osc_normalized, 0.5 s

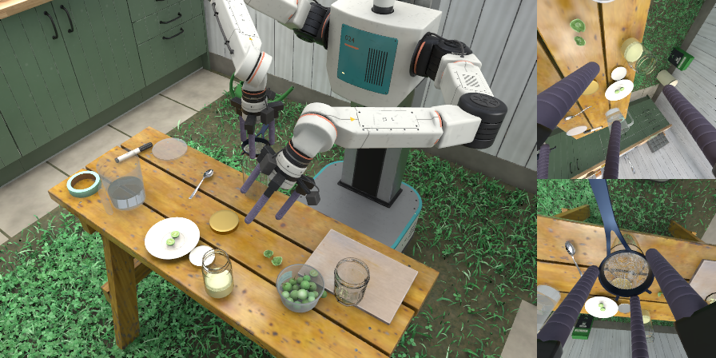R 586 -91 920, 2 1 -100, -83 56 -1, 78. L 804 85 956, 43 -35 -83, 89 30 34, 104. Camera 1377 554 1725, -59 -45 -68, -60 80 -1

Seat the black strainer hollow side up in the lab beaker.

[0.000, 0.000, 0.000, 0.000, 0.000, 0.000, -0.24, 0.142, -0.086, -0.147, 0.355, -0.430, -0.101, -0.79]
